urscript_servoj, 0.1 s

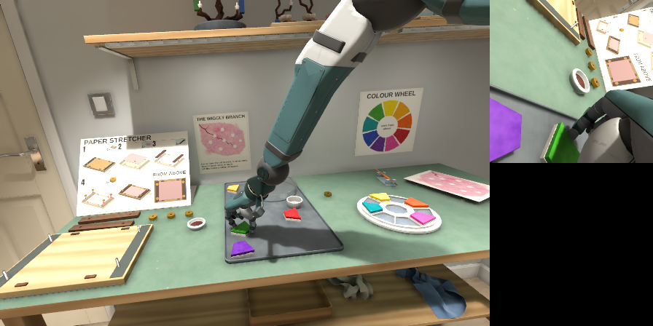R joints -11 67 84 -10 -19, 695 127 23, 9 -19 -98, 90 44 0, 27, tips 15 17 124, 15 74 125, 7 44 67. Torso joints 744. Base. Camera 212 423 406, 79 -53 -31, -57 -82 -6
servoj([-0.1919, 1.1756, 1.4650, -0.1734, -0.3392])
rq_move(184)
set_thumb([0.015, 0.017, 0.124])
set_index([0.015, 0.074, 0.125])
set_middle([0.007, 0.044, 0.067])
set_torso([0.744])
set_base([0.000, 0.000, 0.0000])

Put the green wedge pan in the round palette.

rq_move(174)
set_thumb([0.015, 0.014, 0.124])
set_index([0.015, 0.077, 0.125])
set_base([0.000, 0.000, 0.0003])
